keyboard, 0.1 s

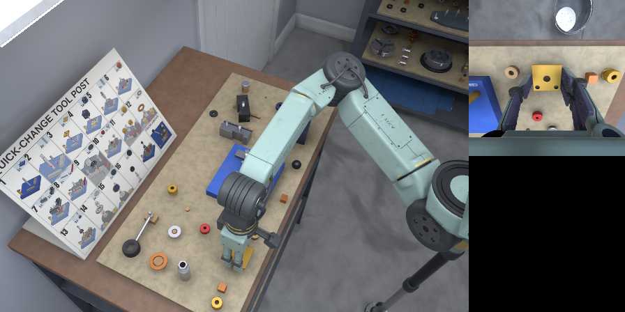R 23 864 370, 0 100 -1, -44 0 -90, 51. Base. Camera 906, 1 80 60, 100 -1 0

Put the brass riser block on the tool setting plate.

> r8 w1 x9
